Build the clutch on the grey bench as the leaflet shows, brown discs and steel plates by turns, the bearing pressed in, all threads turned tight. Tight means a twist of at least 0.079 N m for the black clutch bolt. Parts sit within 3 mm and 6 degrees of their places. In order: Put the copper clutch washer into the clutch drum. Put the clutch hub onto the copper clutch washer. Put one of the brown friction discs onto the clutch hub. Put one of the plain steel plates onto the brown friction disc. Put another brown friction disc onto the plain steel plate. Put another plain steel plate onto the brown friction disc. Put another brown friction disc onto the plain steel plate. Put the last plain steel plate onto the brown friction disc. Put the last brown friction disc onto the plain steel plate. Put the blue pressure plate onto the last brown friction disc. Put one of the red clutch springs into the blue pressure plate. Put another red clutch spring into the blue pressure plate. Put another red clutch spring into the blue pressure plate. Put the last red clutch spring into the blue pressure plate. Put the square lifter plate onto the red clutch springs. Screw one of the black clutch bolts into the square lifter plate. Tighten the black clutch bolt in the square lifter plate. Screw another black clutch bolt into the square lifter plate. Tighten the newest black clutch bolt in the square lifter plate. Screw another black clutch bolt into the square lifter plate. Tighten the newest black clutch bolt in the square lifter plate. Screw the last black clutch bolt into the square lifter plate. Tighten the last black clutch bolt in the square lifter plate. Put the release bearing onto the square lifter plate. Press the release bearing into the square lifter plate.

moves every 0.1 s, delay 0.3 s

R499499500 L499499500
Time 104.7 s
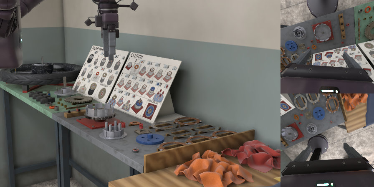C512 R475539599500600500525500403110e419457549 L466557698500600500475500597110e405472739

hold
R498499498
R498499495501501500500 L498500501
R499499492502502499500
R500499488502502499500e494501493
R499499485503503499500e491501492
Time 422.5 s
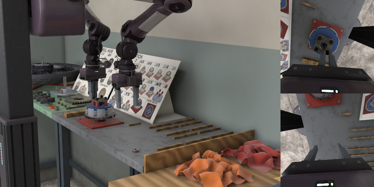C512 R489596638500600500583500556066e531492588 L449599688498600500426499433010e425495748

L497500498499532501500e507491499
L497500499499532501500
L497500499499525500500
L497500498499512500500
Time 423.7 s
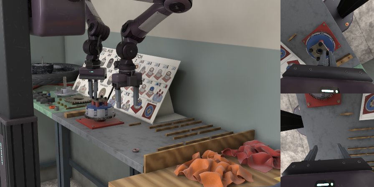C512 R489596638500600500583500556066e531492588 L450599687499600499402499519009e429489747

hold
hold
L498500500500500501510
hold
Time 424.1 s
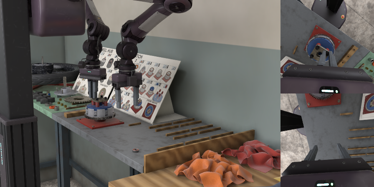C512 R489596637500600501583500556066e531492588 L449599687499600500414499551010e431487746

hold
hold
hold
L499499500
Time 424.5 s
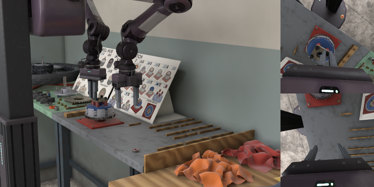C512 R489596638500600501583500555066e531492588 L449599687499600499414499551010e432487746

R500500498500500500474 L499498500
R501502492 L499493501500497500500
R502505483 L498487503500492500500
R504509472 L495487508500480500500
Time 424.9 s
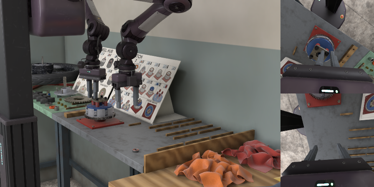C512 R489596638500600500583500556066e531492588 L449599687498600499414499551020e432487746

R506512463 L492489512500467500500
R508514457e488507444 L491493515501459500500
R508516454e480510436 L490496516501456500500e465509512
R509517453e475505438 L490498516501454500500
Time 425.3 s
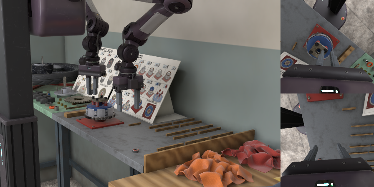C512 R490599630500600500583500556066e531492580 L448595689498600499407499537020e427485748

R509517454e473499446 L490500516501453500500
R508518458e475497459 L491501515501453500500
R507518465e478499470 L491501515500454500500
R505517476 L492501515500454500500
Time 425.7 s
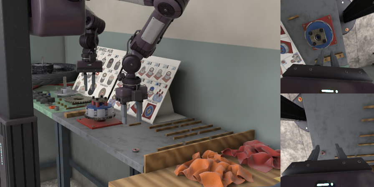C512 R494606611500600500583500555045e523495554 L444592696499600499404498472020e413487754

R502514488 L492501514501454500500
R500507496 L491501514501454500500
L491501514501453500500
L492501514501453500500
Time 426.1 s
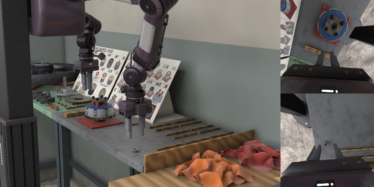C512 R498614595500600500583500555040e514494539 L441593703499600499447499415020e400488755

L492501514500454500500e482497499
R499500500 L491501514500454500500
R499500500 L491501514501454500500
L491502514501453500500
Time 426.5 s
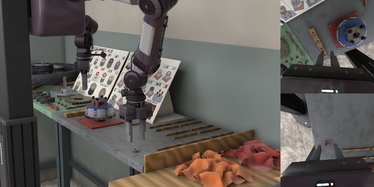C512 R498616594500600500583500556040e513495539 L437593709500600500516500401020e390490755

L491502515500453500500
L491501515500454500500
L491501516500454500500
L490501517500453500500
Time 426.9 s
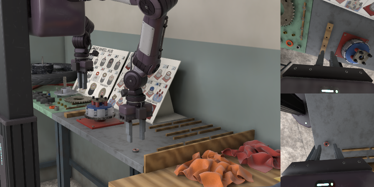C512 R498616594500600500583500555040e513495539 L434594716500600500577500436020e381489754

L489502517501454501500e487496497
L489502518501456501500e488495497
L489501519500461500500e485495495
L489502518500477500500
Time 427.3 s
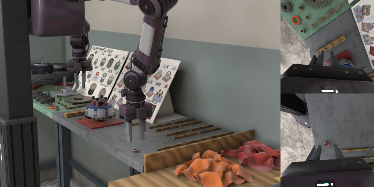C512 R498616594500600500583500556040e513495539 L430595723500600499600500503020e372488752

L491501515500492500500
L494500508
hold
hold
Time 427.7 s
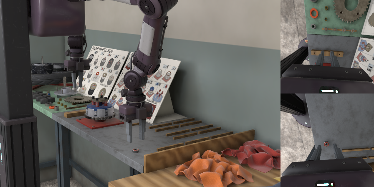C512 R498616594500600500583500556040e513495539 L425596731499600500584501554020e366486750

hold
hold
R499505498
R499511496
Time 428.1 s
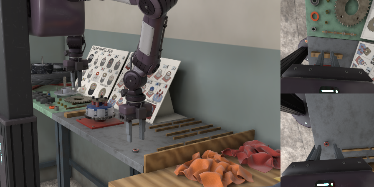C512 R498616594500600500583500556040e513495539 L424596734499600499583501555020e364486749

R499514496499500500500
R499515496
R499514498 L500500500
R500511499
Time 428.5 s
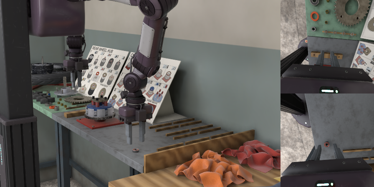C512 R498619594500600500583500555040e514496540 L424596734499600499583501555020e364486749

R499506499
hold
hold
R500500500500500500460
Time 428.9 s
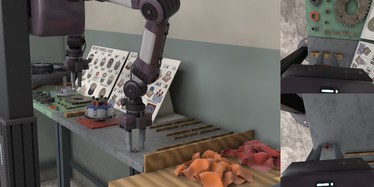C512 R498625593500600499583500556040e515499543 L424596734499600500583501555020e364486749

R500500500
hold
hold
hold
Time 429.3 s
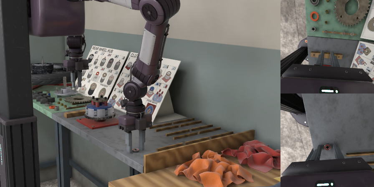C512 R497625593500600499583501556040e515500544 L424596734499600500583501555020e364486749

hold
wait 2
R498492502
R495484508
R490480521
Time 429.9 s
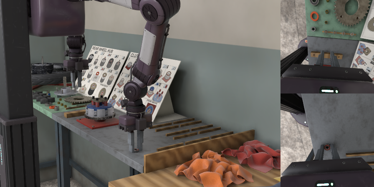C512 R498625593500600499583501556023e515500544 L424596734499600499583501555020e364486749

R484479533
R481480541500501500500e517511533
R479481546e519515544
R478482547e517518550
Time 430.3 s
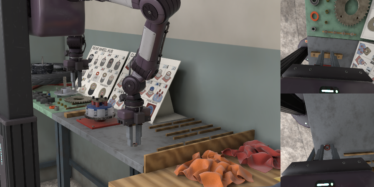C512 R495620598500600500583500556023e516499544 L424596734499600500583501555020e364486749

R478483546500501500500e513518555
R477482547e509516558
R477482547e505513560
R478483546500501500500e501508562
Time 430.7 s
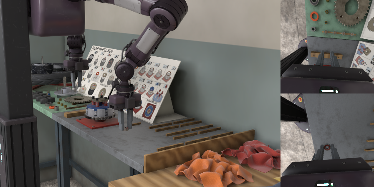C512 R487611617500600500584500555023e523505562 L424596734499600499583501555020e364486749

R478483546e499497566
R478482547500501500500e497482571
R478482547500501500500e492473570
R478483546501501500500e485471564
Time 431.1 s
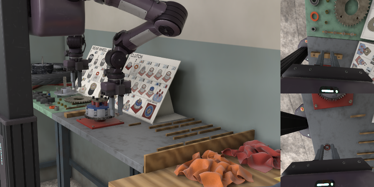C512 R477603639500600500584500554023e526511588 L424596734499600499583501555020e364486749

R478484545501501500500e481472556
R478486545e476478549
R478489546e473489541
R481497540
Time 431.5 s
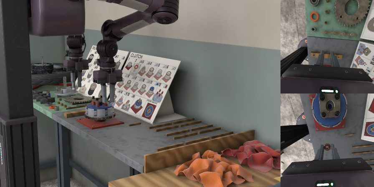C512 R467596660500600500585500553023e522501619 L424596734499600499583501555020e364486749

R486505530501501500500
R491511517
R496514506
R499509501
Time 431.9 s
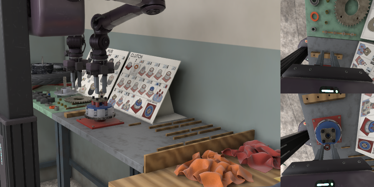C512 R458592680500600500585500552023e511495637 L424596734499600499583501555020e364486749

hold
hold
hold
hold
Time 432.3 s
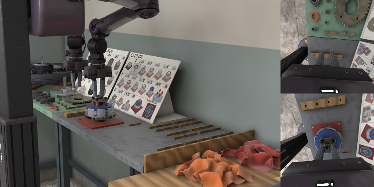C512 R456597686500600500586499551023e506499641 L424596734499600499583501555020e364486749

R501501498
R502503498499500500500
R502505499
R501505499500500500510
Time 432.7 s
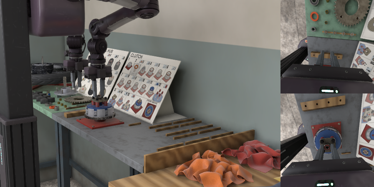C512 R456597686500600501586499551023e506499641 L424596734499600499583501555020e364486749

hold
R500500498
R500500498
hold
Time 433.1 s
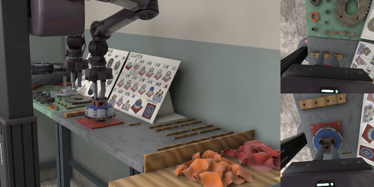C512 R457599686500600500586500551023e506500641 L424596734499600499583501555020e364486749

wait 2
R500495499
R500491499500500500467
hold
R499498498
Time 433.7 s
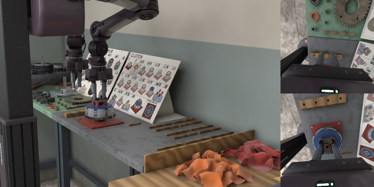C512 R457599686500600500586500551033e506500641 L424596734499600499583501555020e364486749

R499499498
hold
hold
hold
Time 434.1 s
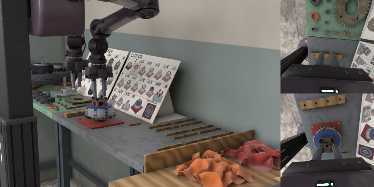C512 R457597685500600500586500552033e507499640 L424596734499600499583501555020e364486749

hold
R500500499
R500503499
R500506498
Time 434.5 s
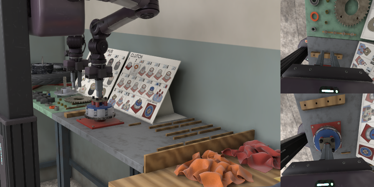C512 R457597685500600500586500551000e507499640 L424596734499600499583501555020e364486749

R500506498
R500505498
R500508498
R500510498
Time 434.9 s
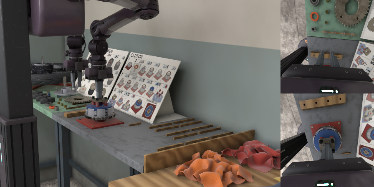C512 R457599685500600500586500551000e506500640 L424596734499600499583501555020e364486749

hold
hold
R500511498
R500512498
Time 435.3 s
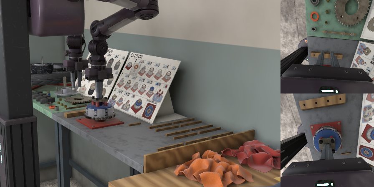C512 R457599686500600500586500551000e506500640 L424596734499600500583501555020e364486749

R500513498
R500513498
hold
hold
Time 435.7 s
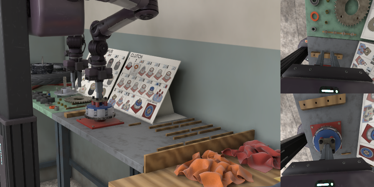C512 R457599686500600500586500552000e506500641 L424596734499600500583501555020e364486749

R500504498
R500494498500500500540e502494500
R502480495500500500540e506485499
R504467491500500500540e511480495
R511463481500499500540e517469490
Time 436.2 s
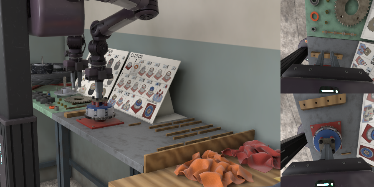C512 R457599686500600500586500551000e506500641 L424597734499600499583501555020e364486749

R517462472500498500540e521458484
R521463467500498500540e522456477 Le501501500
R522465466500498500532e523464470
R521466467500498500500e520466467
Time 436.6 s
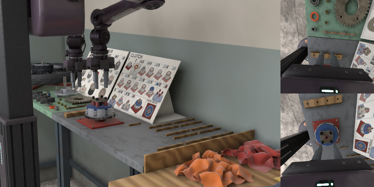C512 R460585680500600500585500552041e511490638 L424596734499600499583501555020e364486749

R519468470500498500500e513463469
R514477477
R509485484
R505492492
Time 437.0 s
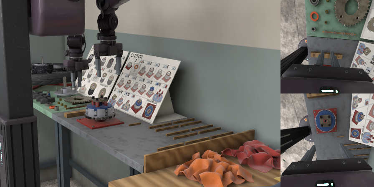C512 R470569666500600501584500555080e521473625 L424596734499600499583501555020e364486749

hold
hold
R499500499
hold
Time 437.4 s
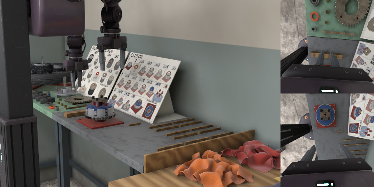C512 R473563660500600500583500556080e524465616 L424596734499600499583501555020e364486749

hold
hold
hold
hold
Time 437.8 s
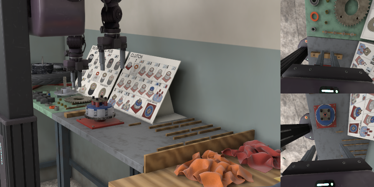C512 R473563661500600500583500555080e524465616 L424596734499600499583501555020e364486749

hold
hold
hold
hold
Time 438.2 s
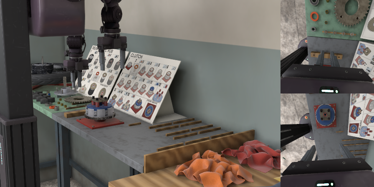C512 R473563661500600500583500555080e524465616 L424596734499600499583501555020e364486749

hold
hold
hold
hold
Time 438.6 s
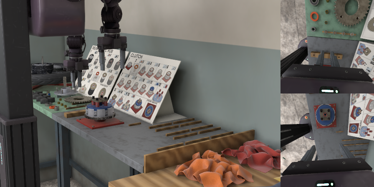C512 R473563661500600500583500555080e524465616 L424596734499600499583501555020e364486749

done
